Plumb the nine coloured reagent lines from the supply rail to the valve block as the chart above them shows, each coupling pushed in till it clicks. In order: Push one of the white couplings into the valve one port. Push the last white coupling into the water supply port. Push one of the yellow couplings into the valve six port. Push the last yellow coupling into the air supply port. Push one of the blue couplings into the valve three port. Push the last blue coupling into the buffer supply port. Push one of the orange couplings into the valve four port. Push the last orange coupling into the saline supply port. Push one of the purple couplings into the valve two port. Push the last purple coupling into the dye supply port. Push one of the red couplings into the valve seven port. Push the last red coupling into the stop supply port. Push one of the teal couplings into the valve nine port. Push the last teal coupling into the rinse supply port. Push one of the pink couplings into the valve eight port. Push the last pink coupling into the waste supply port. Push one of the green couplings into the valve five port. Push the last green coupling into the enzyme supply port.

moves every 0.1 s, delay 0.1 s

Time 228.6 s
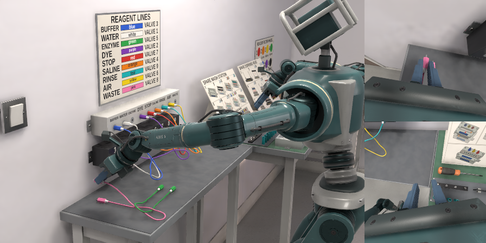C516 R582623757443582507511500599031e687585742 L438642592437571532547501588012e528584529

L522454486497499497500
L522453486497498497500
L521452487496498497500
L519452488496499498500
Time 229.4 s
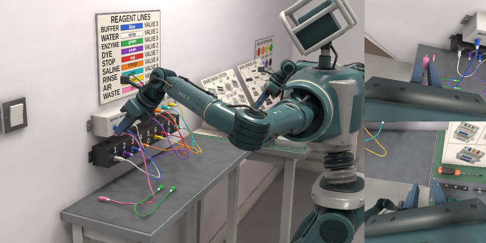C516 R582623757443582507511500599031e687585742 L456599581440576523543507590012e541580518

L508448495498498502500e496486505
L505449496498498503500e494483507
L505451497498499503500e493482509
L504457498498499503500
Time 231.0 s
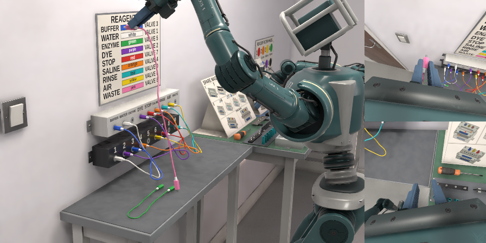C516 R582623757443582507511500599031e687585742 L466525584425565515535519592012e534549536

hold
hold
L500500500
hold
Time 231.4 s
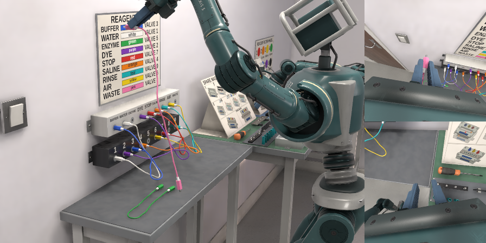C516 R582623757443582507511500599031e687585742 L466525583425565515535519592012e534549536

hold
hold
hold
hold
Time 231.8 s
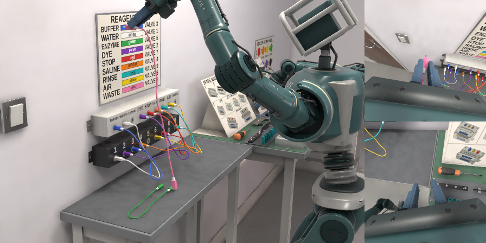C516 R582623757443582507511500599031e687585742 L465525583425565515535519592012e534549536

hold
hold
hold
hold
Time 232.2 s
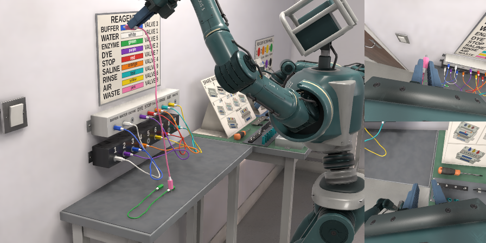C516 R582623757443582507511500599031e687585742 L465525583425565515535519592012e534549536

hold
hold
hold
hold
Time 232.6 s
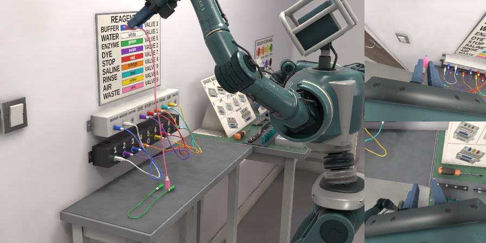C516 R582623757443582507511500599031e687585742 L465525583425565515535519592012e534549536

hold
hold
hold
hold
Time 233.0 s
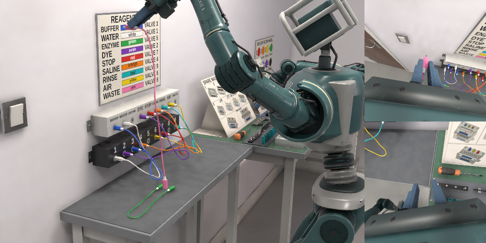C516 R582623757443582507511500599031e687585742 L465525583425565515535519592012e534549536

hold
hold
hold
hold
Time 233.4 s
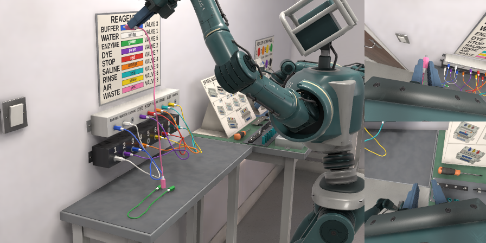C516 R582623757443582507511500599031e687585742 L465525583425565515535519592012e534549536

hold
hold
hold
hold
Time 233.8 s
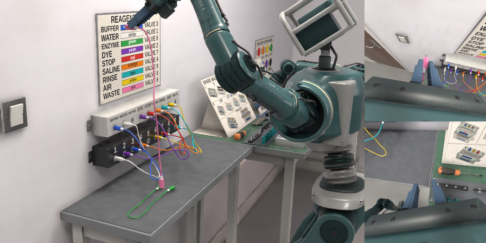C516 R582623757443582507511500599031e687585742 L465525583425565515535519592012e534549536

hold
hold
hold
hold
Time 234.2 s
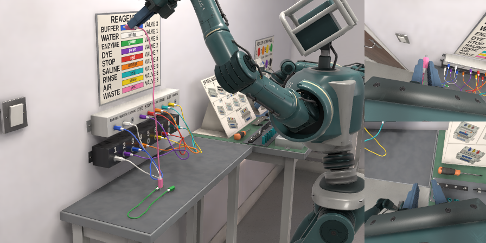C516 R582623757443582507511500599031e687585742 L465525583425565515535519592012e534549536

L508485508502501500500
L516472516503501501500
L521473523503501501500
L521480527504501501500
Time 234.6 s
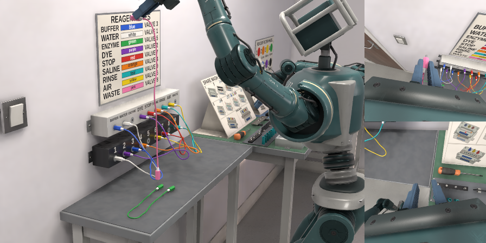C516 R582623757443582507511500599031e687585742 L470518588425564518536516592012e534545539

L522485531505502500500
L524487535505503499500e503485514
L527488539505503498500e504484516
L529489542505503498500e502485518
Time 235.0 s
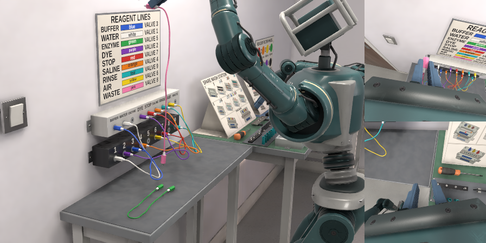C516 R582623757443582507511500599031e687585742 L480511603426563524538510592012e535538545

L529492544506503498500e501486520
L529495546506503497500e502487521
L528497547506503497500e502487523
L528498548506504497500e501488524
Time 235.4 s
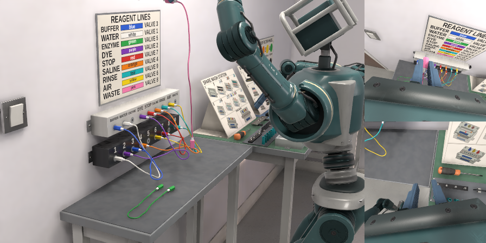C516 R582623757443582507511500599031e687585742 L493508623430563533542500591012e536532554

L527499548506504496500e501489526
L526499548506504496500e503489527
L526500549506504496500e504490529
L525499550506503496500e504491531
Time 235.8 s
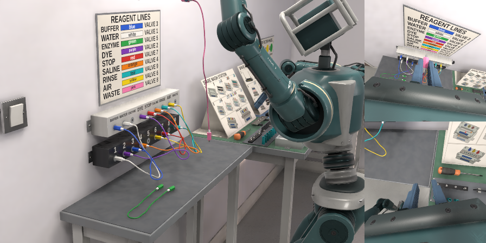C516 R582623757443582507511500599031e687585742 L505508644435563542547490588012e537527566

L523499550506503497500e505492532
L521499550506504497500e506493532
L519499551507504498500e506495532
L517499551507504498500e506497532
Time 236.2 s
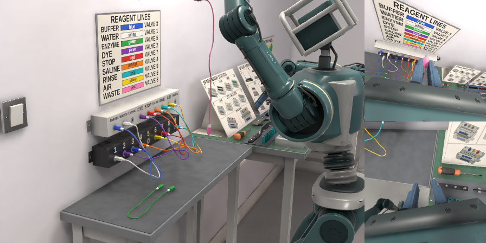C516 R582623757443582507511500599031e687585742 L515508667441563551550479584012e539523580

L514499551508504499500e506499532
L511500551508504500500e506502531
L507503551509504500500e505504530
L505505551509504501500e503506528
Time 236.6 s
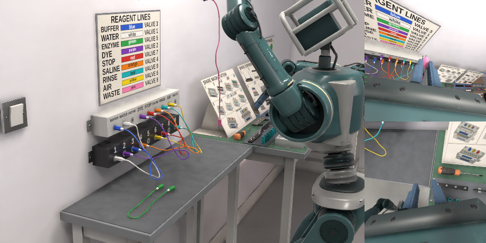C516 R582623757443582507511500599031e687585742 L521508690445557561555469578012e542522595

L502507551509504502500e501508528
L500509551510503502500e501510528
L497510548509503502500e502512528
L496510545507503502500e505513528
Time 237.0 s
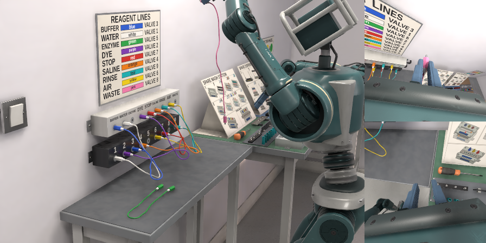C516 R582623757443582507511500599031e687585742 L522512713448547571559460570012e543526609

L494511541505503502500
L492513537504502502500
L492518533
L493526529
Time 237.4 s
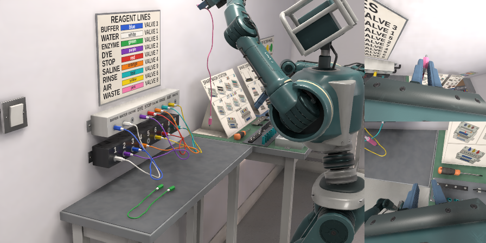C516 R582623757443582507511500599031e687585742 L519518731450541576562456565012e546532622

L494536525499500500500
L495544521497500499500
L497548515494499498500e496514510
L499548508492498498500e497511508
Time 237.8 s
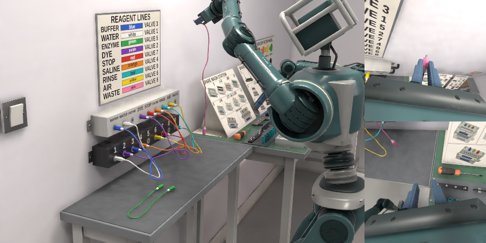C516 R582623757443582507511500599031e687585742 L517535741450544575562458566012e546540630

L501544501489497497500e499510507
L502541495487496496500e501508507
L503538489486496496500e500506504
L504537484486496497500
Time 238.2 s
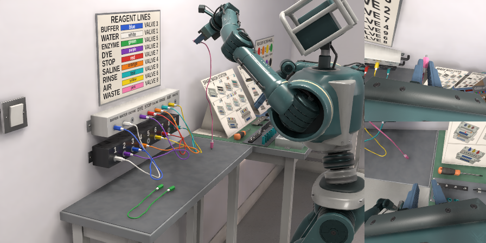C516 R582623757443582507511500599031e687585742 L518554741449558564557467576012e545544633

L505538481487495497500
L505541480488495497500
L505544478488496498500
L506544475488496498500e489503492
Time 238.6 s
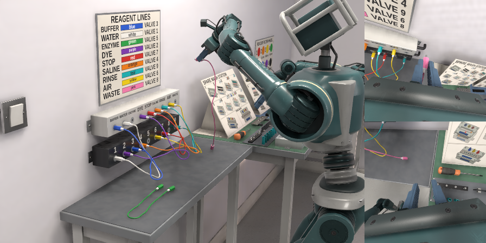C516 R582623757443582507511500599031e687585742 L520571732447570548550481584012e542546632

L506545471489495499500e489501490
L506545467490496500500e486502488
L504545467492497502500e484504486
L502543469495497503500e485504486
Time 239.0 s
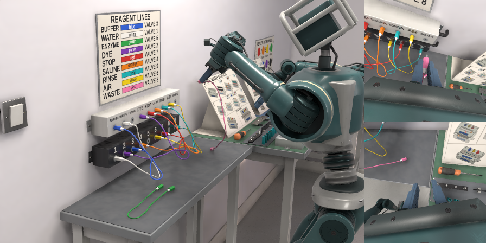C516 R582623757443582507511500599031e687585742 L522591719445576533545494589012e536548628

L499541472498498505500e486504487
L496538475500499506500e488506489
L490537481502499506500e490508493
L484536488502499507500
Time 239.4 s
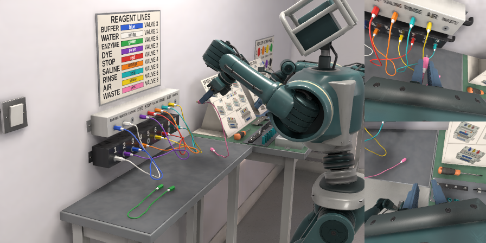C516 R582623757443582507511500599031e687585742 L521609707437572531543499590012e530550622

L480537498501500505500
L477538507
L477537512e496525510
L478534514e499524512
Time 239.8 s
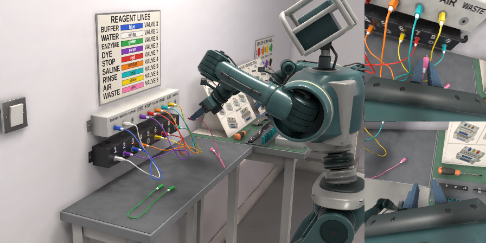C516 R582623757443582507511500599031e687585742 L512626707433568531543500590012e526558623

L479529517e501523512
L481524518
L484518517
L487512515
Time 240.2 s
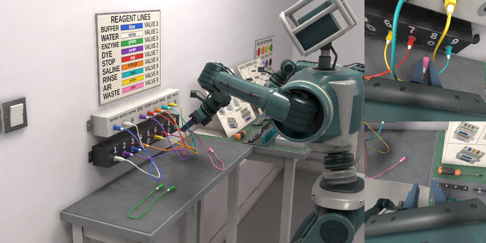C516 R582623757443582507511500599031e687585742 L503638714434568531543500590012e526569628

L492507511
L496503507
L498501503
hold
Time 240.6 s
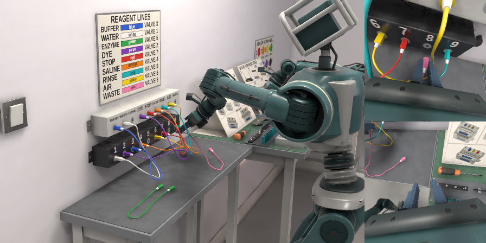C516 R582623757443582507511500599031e687585742 L500641719434568531543500590012e528574632

L500500500
hold
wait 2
L496499501
L492498502
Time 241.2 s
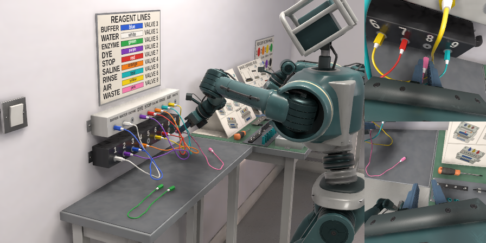C516 R582623757443582507511500599031e687585742 L500641719434568532543500590012e528574632

L490498503501501500500
L490498503
L491499503
L492500504
